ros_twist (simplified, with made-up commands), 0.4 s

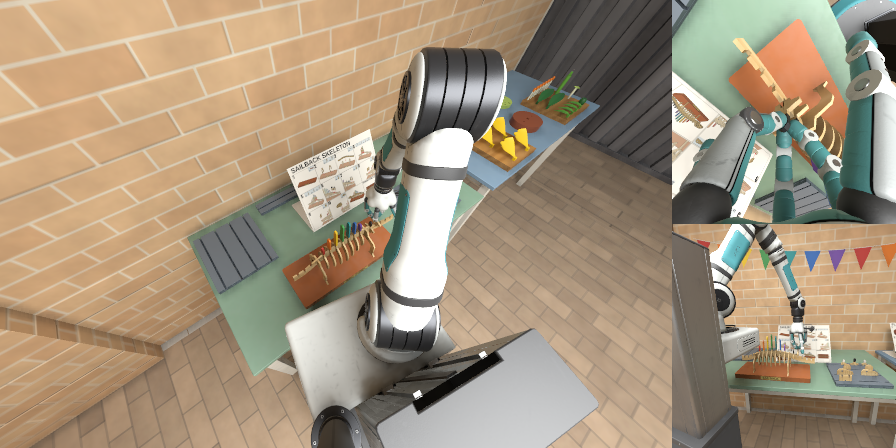R 428 -204 183, -2 0 -100, -19 98 0, 3, tips 0 -9 146, 92 -30 144, 6 8 146, -6 8 147, -89 -29 145. Base. Camera 6 156 913, 51 -23 -83, -41 -91 0

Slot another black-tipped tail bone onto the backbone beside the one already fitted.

twist: {linear: {x: 0.000, y: -0.002, z: -0.026}, angular: {x: 0.00, y: 0.00, z: 0.00}}
gripper: {position: 0.000}
thumb: {thumb_x: 0.000, thumb_y: 0.000, thumb_z: 0.000}
index: {index_x: 0.000, index_y: 0.000, index_z: 0.000}
middle: {middle_x: 0.000, middle_y: 0.000, middle_z: 0.000}
ring: {ring_x: 0.000, ring_y: 0.000, ring_z: 0.000}
little: {little_x: 0.000, little_y: 0.000, little_z: 0.000}
cmd_vel: {linear: {x: 0.000, y: 0.000}, angular: {z: 0.000}}
